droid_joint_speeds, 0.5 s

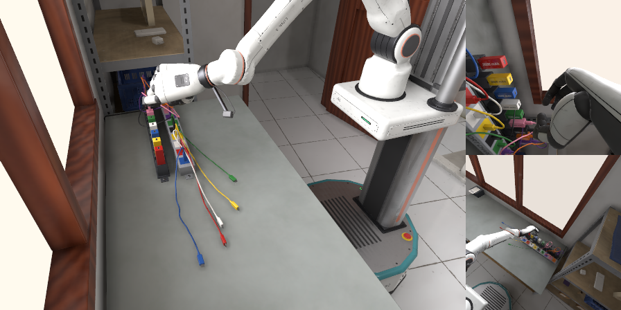R joints -7 37 96 83 -45 -91, 816 -92 181, 22 -74 -64, 97 13 19, 9, tips 24 45 154, 25 88 157, 9 62 105, -14 57 94, -30 56 84. Torso joints 566. Base. Camera 882 820 651, -25 -76 -61, -95 31 0

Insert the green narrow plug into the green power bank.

[0.06, -0.36, 0.46, -0.91, 0.56, 0.89, 0.93, 0.000, 0.000, 0.000, 0.000, 0.000, 0.000, 0.000, 0.000, 0.000, 0.000, 0.000, 0.000, 0.000, 0.000, 0.000, 0.000, 0.000, 0.000, 0.000]
